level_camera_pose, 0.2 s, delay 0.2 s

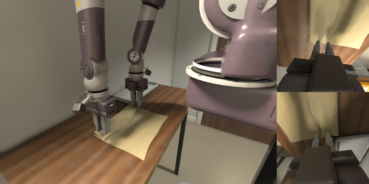R -12 306 575, 0 100 0, -86 0 50, 22. L -128 307 383, 0 100 0, 87 0 -50, 22. Base. Camera 351, -1 40 92, 100 1 0
R497577394500600500414500550022 L468577346500600500587500450022 B500500500

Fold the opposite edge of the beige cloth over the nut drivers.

R513572385500600500414500550036 L484572336500600500587500450036
